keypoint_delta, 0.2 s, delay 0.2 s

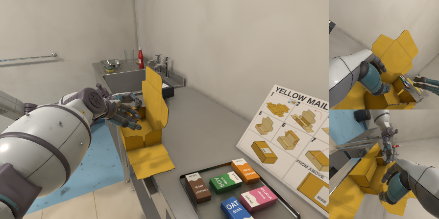R -122 380 621, 69 67 27, -31 -5 95, 34, tips 21 31 153, 30 85 154, 5 86 154. L -185 433 851, 39 19 -90, -92 17 -37, 44, tips 21 -27 153, 30 -90 154, 6 -92 155. Base. Camera 523, -1 46 89, 100 2 0

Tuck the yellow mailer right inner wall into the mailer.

R544477449432553517428533522t500499500i500501500m500499500 L503519498495498497504499501t493506499i500500500m499502499 B500500500
